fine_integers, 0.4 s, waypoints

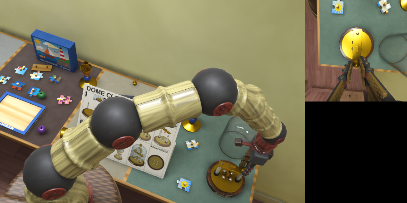R 347 -616 139, 0 0 -100, 100 -7 0, 20. Base. Camera -265 -241 1245, 61 3 -79, 15 -98 9
34661,-61612,13873,-23026,-21368,-18,1990,0,0,0

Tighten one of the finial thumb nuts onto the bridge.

34745,-61570,13879,-30070,-8989,-53,1705,6,5,0
